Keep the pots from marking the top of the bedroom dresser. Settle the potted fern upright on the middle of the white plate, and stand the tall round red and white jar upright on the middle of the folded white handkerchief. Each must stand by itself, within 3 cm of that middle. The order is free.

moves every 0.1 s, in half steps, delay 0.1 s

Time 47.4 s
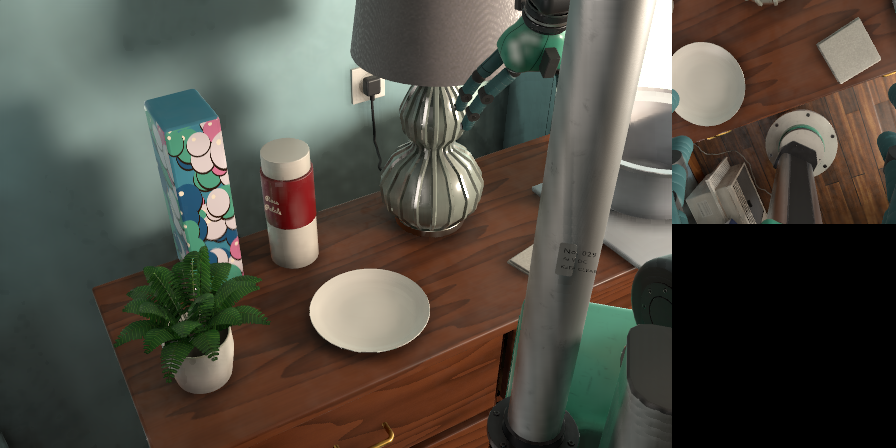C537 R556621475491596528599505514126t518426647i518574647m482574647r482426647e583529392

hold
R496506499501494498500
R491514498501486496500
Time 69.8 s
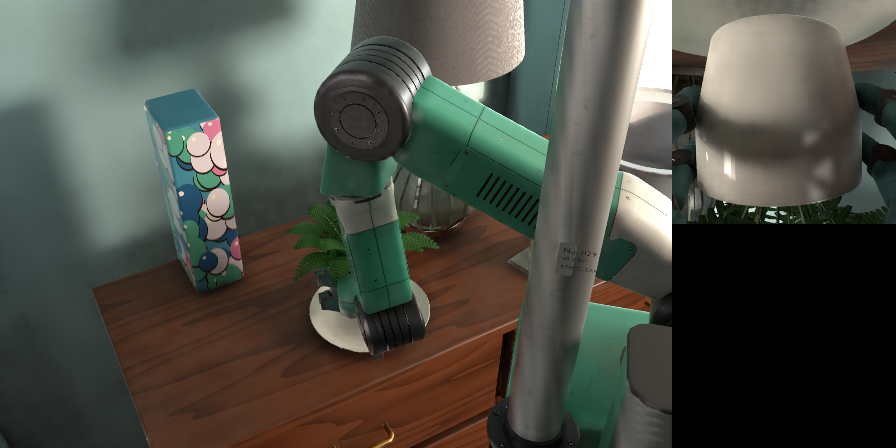C537 R501690468487548587401500485088t519445647i518549647m482552647r482441647e505584414

R516498506
R506498500
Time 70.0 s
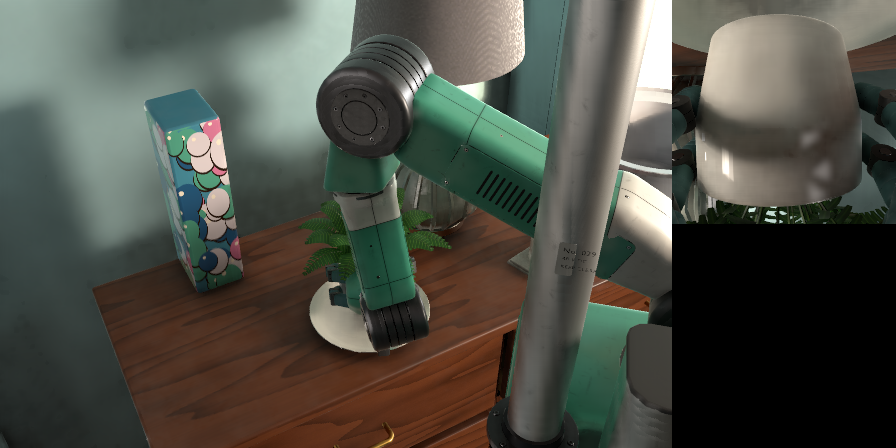C537 R504690469490548587401500489088t519445647i518549647m482552647r482441647e506584416

hold
hold
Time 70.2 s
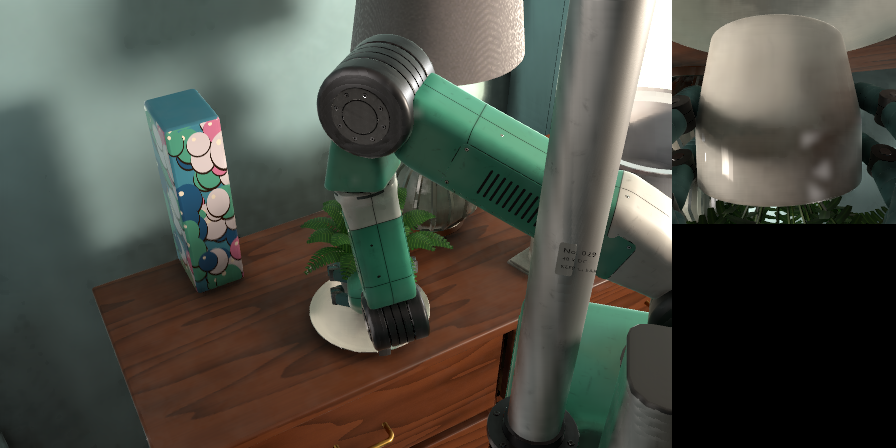C537 R505690469490548587401500489088t519445647i518549647m482552647r482441647e506584416

R500508500
R500520500
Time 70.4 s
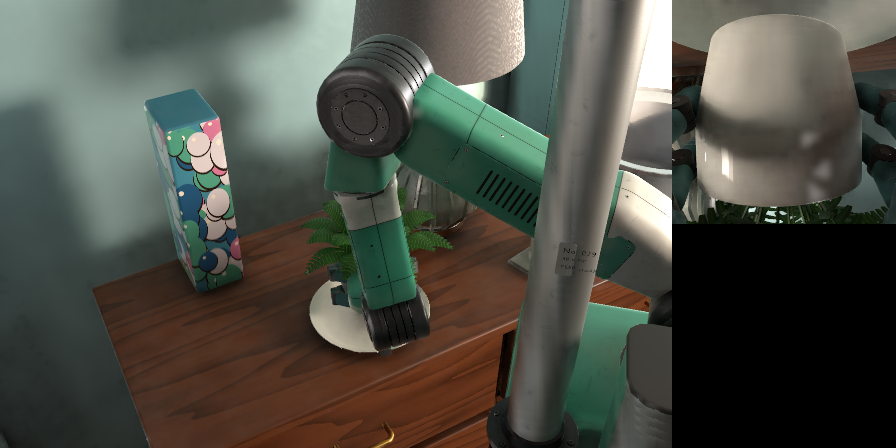C537 R505690469490548587401500489088t519445647i518549647m482552647r482441647e506584416

R500530500
R498532499
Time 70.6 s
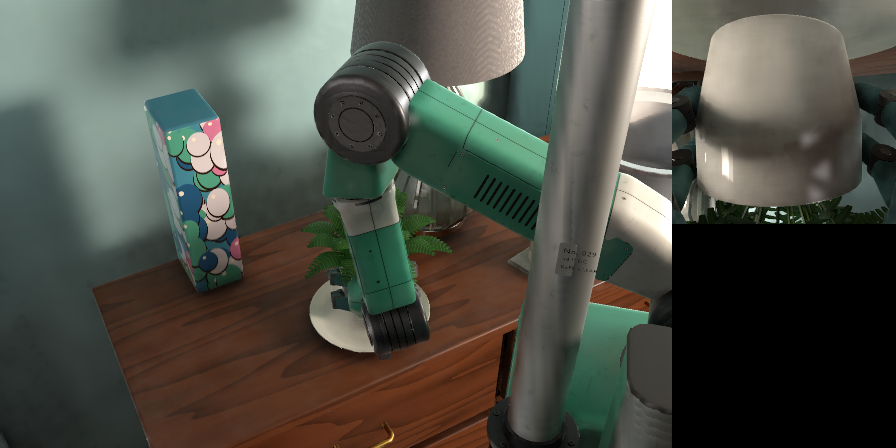C537 R505693469490548587401500489088t519445647i518549647m482552647r482441647e505587417

R498522499
R500512497
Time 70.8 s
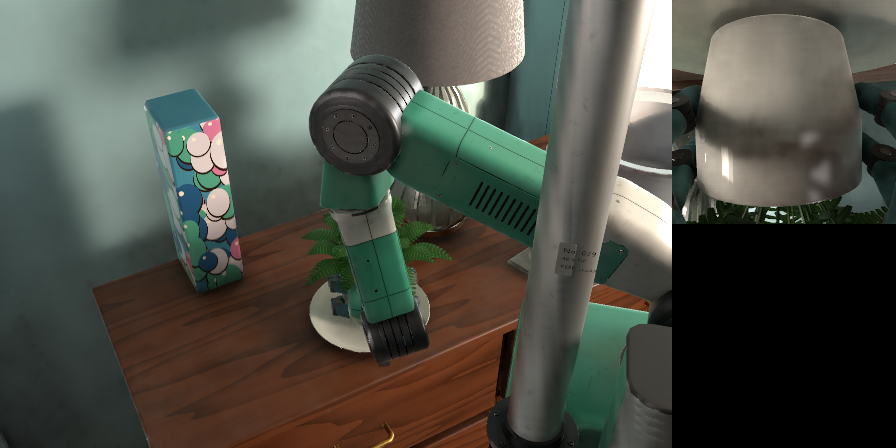C537 R504697469491548587401500489088t519445647i518549647m482552647r482441647e504590418

hold
R501500498
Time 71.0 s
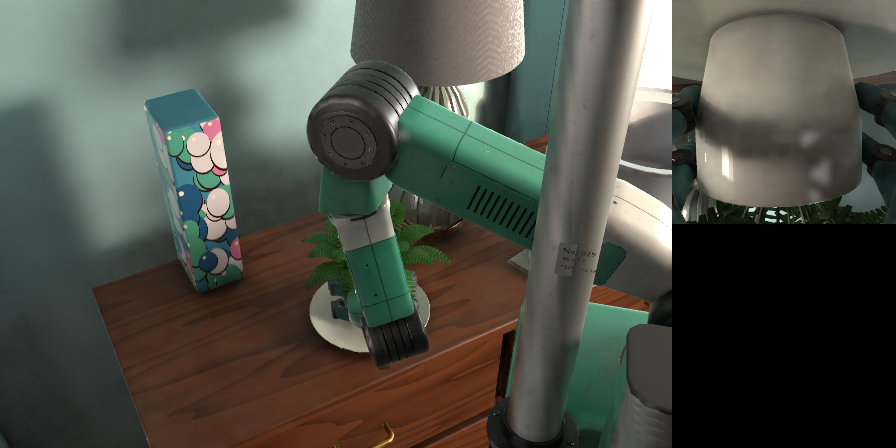C537 R504698469490548587401500489088t519445647i518549647m482552647r482441647e503592418

hold
hold
R500502500t500515500i500478498m500477499r500524501
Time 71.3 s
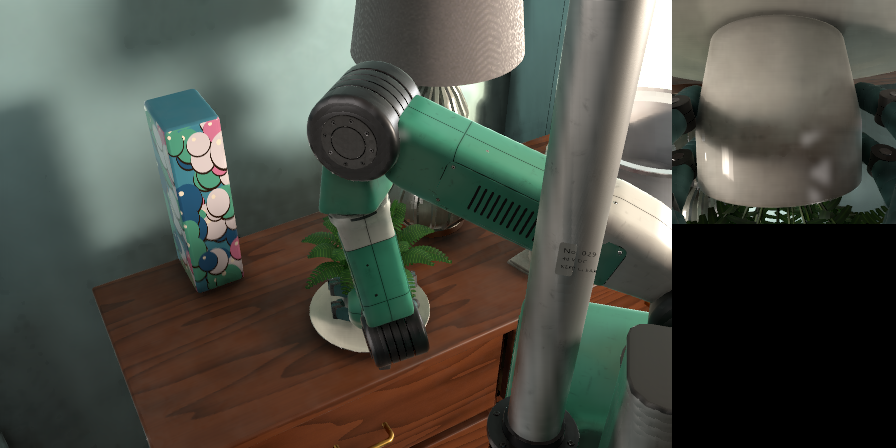C537 R504698469490548587401500489088t519445647i518549647m482552647r482441647e503592418

Rt500499500i500500501m500500501r500500501
Rt500498500i500502500m500502500r500498500
Rt500496500i500504500m500504500r500496500
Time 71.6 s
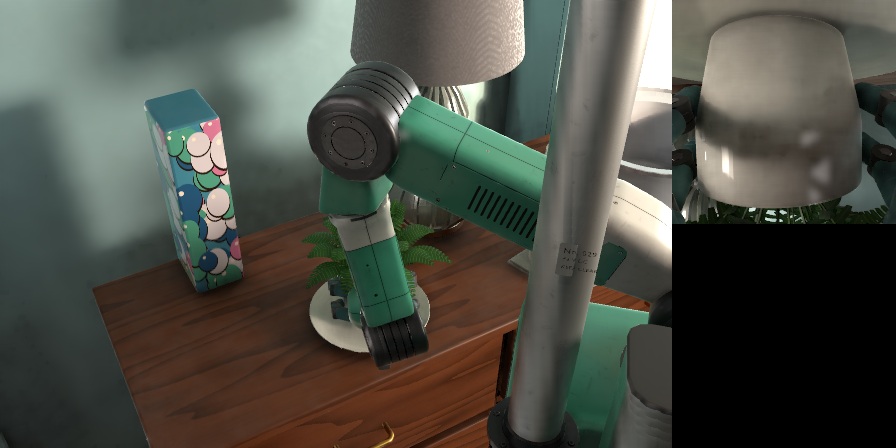C537 R504698469490548587401500489091t519443647i518550647m482553647r482440648e503592418

Rt500491500i500513500m500509500r500491500
Ri500514499m500510499r500490499
